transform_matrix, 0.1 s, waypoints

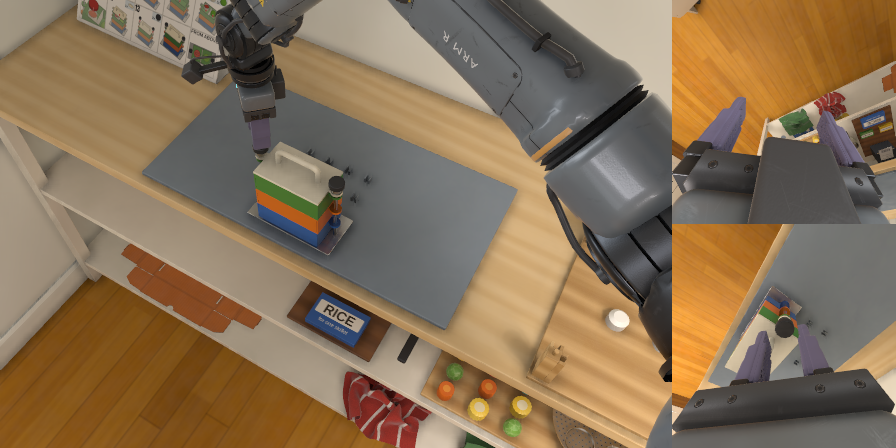R 243 -790 1054, 0 0 -100, -6 -100 0, 36. L 385 -76 1012, 0 0 -100, 0 -100 0, 94. Base. Camera 360 -93 1794, -20 -53 -82, -95 32 2
right matrix: 0.998 -0.064 0.000 0.243 -0.064 -0.998 0.001 -0.790 -0.001 -0.001 -1.000 1.054; gripper: 0.036
left matrix: 1.000 0.000 0.001 0.385 0.000 -1.000 0.000 -0.076 0.001 0.000 -1.000 1.012; gripper: 0.094
base: 0.000 0.000 0.000

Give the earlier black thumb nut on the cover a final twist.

right matrix: 0.998 -0.059 0.002 0.244 -0.059 -0.998 -0.002 -0.791 0.002 0.002 -1.000 1.040
left matrix: 1.000 0.000 0.000 0.385 0.000 -1.000 0.000 -0.076 0.000 0.000 -1.000 1.011
